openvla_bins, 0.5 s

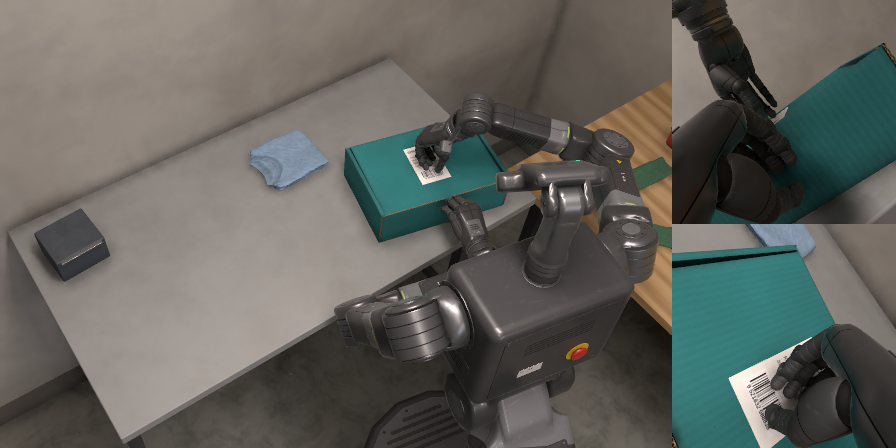R 230 -138 1915, 10 67 74, -81 -38 45, 13, tips 15 33 124, 21 61 125, 4 61 125, -13 61 122, -27 63 109. L 294 -22 1901, -21 -13 97, 17 97 16, 16, tips 15 -31 124, 21 -62 125, 4 -62 125, -12 -63 122, -28 -65 109. Base. Camera 1560, 3 -60 -80

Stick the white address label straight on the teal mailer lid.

133 138 122 128 126 126 36 128 128 128 128 128 128 128 128 128 128 128 128 128 128 128 128 124 131 129 126 127 50 128 128 128 128 128 128 128 127 128 128 128 128 128 128 128 128 128 128
